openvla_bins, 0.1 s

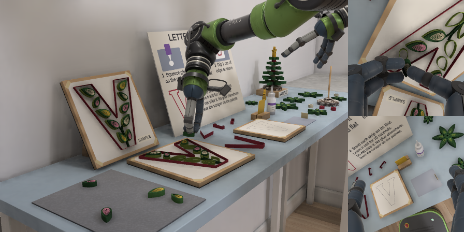R 387 -175 1192, -46 65 60, 84 10 54, 126, tips 0 -75 146, 12 74 147, -12 74 147. L 39 41 971, -10 98 18, -19 16 -97, 3, tips 0 10 129, 12 -10 131, -12 -10 131. Base. Camera 330, -1 -97 -24

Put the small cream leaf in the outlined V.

128 128 128 128 128 128 255 128 128 128 128 128 128 128 128 128 128 129 129 126 125 119 0 128 128 128 128 128 128 128 128 128 128 128 128
